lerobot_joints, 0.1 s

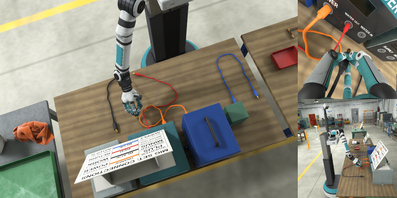R joints 52 70 86 103 34 -37, 572 -440 118, 71 -2 -70, -25 -94 -23, 17, tips 0 -12 145, 8 -2 143, 7 10 146, -14 21 145, -25 -9 146. Torso joints 916. Base. Camera 1017 -366 1490, -34 2 -94, 33 94 -10
{"j1.pos": 52.5, "j2.pos": 69.8, "j3.pos": 86.0, "j4.pos": 102.5, "j5.pos": 34.4, "j6.pos": -37.0, "grip.pos": 10, "thumb_x.pos": 0.0, "thumb_y.pos": -11.8, "thumb_z.pos": 145.2, "index_x.pos": 7.6, "index_y.pos": -2.3, "index_z.pos": 143.1, "middle_x.pos": 6.8, "middle_y.pos": 10.0, "middle_z.pos": 145.7, "ring_x.pos": -14.0, "ring_y.pos": 20.7, "ring_z.pos": 145.1, "little_x.pos": -24.6, "little_y.pos": -9.0, "little_z.pos": 145.6, "t1.pos": 916.1, "forward.pos": 0.0, "left.pos": 0.0, "turn_left.pos": 0.0}

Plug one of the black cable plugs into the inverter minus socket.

{"j1.pos": 47.8, "j2.pos": 65.8, "j3.pos": 89.3, "j4.pos": 93.3, "j5.pos": 25.8, "j6.pos": -25.1, "grip.pos": 1, "thumb_x.pos": 0.0, "thumb_y.pos": -0.9, "thumb_z.pos": 138.9, "index_x.pos": -5.8, "index_y.pos": 2.2, "index_z.pos": 133.9, "middle_x.pos": -4.2, "middle_y.pos": -6.0, "middle_z.pos": 132.7, "ring_x.pos": -8.0, "ring_y.pos": 3.7, "ring_z.pos": 136.1, "little_x.pos": -5.9, "little_y.pos": -0.9, "little_z.pos": 135.7, "t1.pos": 916.1, "forward.pos": -0.1, "left.pos": 0.0, "turn_left.pos": 0.0}
